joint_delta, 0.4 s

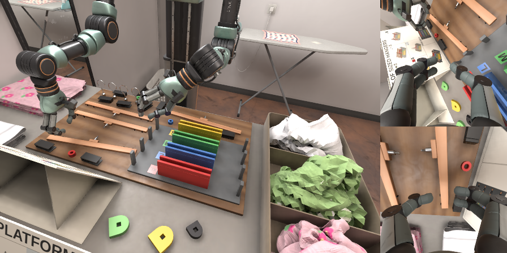R joints 26 -2 65 -2 -91 -7, 556 -219 906, 0 0 -100, 99 13 0, 36, tips 0 -27 129, 12 26 130, -12 26 130. L joints 5 1 103 42 -85 -46, 512 89 1026, 31 -65 -69, -50 50 -71, 23, tips 0 21 145, 12 -20 146, -12 -20 146. Torso joints 887. Base. Camera 955 336 1397, -74 -18 -64, -29 96 6

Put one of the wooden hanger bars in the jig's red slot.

R504501462501534501501t500500500i500501500m500501500 L503499495499502498501t500500500i500500500m500500500
